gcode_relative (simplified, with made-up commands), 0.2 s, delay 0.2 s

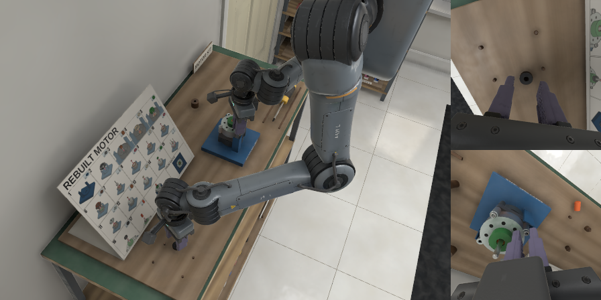R 250 29 137, 0 0 -100, -68 73 0, 14. L 252 408 58, 0 0 -100, 91 -41 0, 37. Base. Camera -37 849 1087, 23 -59 -78, -90 -44 6

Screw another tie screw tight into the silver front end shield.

T1 G91 G1 X0.0 Y0.0 Z0.0 A-0.1 B0.0 C25.5 S13.6
